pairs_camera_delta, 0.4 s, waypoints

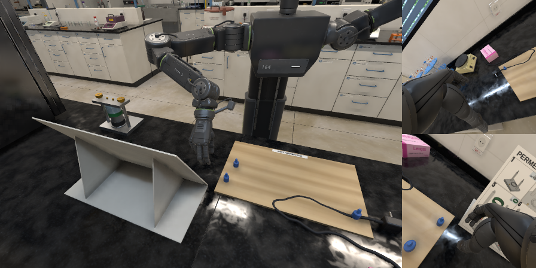R 26 68 641, 19 82 54, -36 58 -73, 39, tips 12 13 105, 20 65 105, 5 66 105, -9 33 55, -18 32 50. L 586 -168 488, 5 80 60, 10 -60 79, 81, tips 13 10 103, 18 -89 104, 3 -90 105, -11 -90 102, -24 -88 86. Base. Camera 1424, -5 -80 -60

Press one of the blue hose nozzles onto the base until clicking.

R: position x=+45 y=+34 z=-17 rotation rx=-1.5 ry=+2.7 rz=-2.3 grip=+1 thumb thumb_x=+0 thumb_y=+0 thumb_z=+0 index index_x=+0 index_y=-1 index_z=+0 middle middle_x=+0 middle_y=+0 middle_z=+0 ring ring_x=+0 ring_y=+0 ring_z=+0 little little_x=+0 little_y=+0 little_z=+0 | L: position x=+0 y=+0 z=+0 rotation rx=+0.0 ry=+0.0 rz=+0.0 | base forward=+0 left=+0 turn_left=+0.0
